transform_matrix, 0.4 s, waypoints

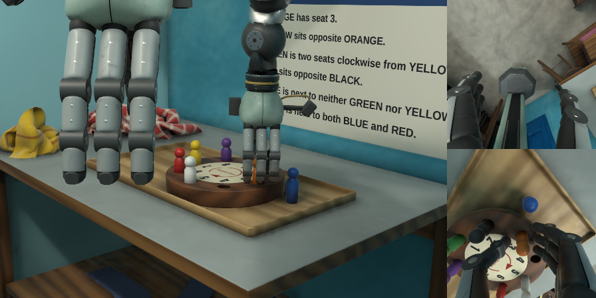R 345 -589 62, 1 0 -100, 0 100 0, 39, tips 0 -27 145, 23 27 147, 0 29 147, -23 27 147. L 485 -31 253, 0 0 -100, 0 -100 0, 126, tips 0 76 145, 23 -74 147, 0 -74 147, -23 -74 147. Camera 404 419 359, 1 -97 -25, -100 -1 1
right matrix: -1.000 0.004 0.007 0.345 0.004 1.000 0.001 -0.589 -0.007 0.001 -1.000 0.062; gripper: 0.039; thumb: 0.000 -0.027 0.145; index: 0.023 0.027 0.147; middle: 0.000 0.029 0.147; ring: -0.023 0.027 0.147
left matrix: 1.000 0.000 -0.002 0.485 0.000 -1.000 0.002 -0.031 -0.002 -0.002 -1.000 0.253; gripper: 0.126; thumb: 0.000 0.076 0.145; index: 0.023 -0.074 0.147; middle: 0.000 -0.074 0.147; ring: -0.023 -0.074 0.147

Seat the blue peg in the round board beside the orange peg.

right matrix: -1.000 0.004 0.013 0.312 0.004 1.000 -0.002 -0.579 -0.013 -0.002 -1.000 0.101; gripper: 0.045; thumb: 0.000 -0.032 0.145; index: 0.023 0.031 0.147; middle: 0.000 0.031 0.147; ring: -0.023 0.031 0.147
left matrix: 1.000 0.007 -0.002 0.484 0.007 -1.000 0.002 -0.030 -0.002 -0.002 -1.000 0.253
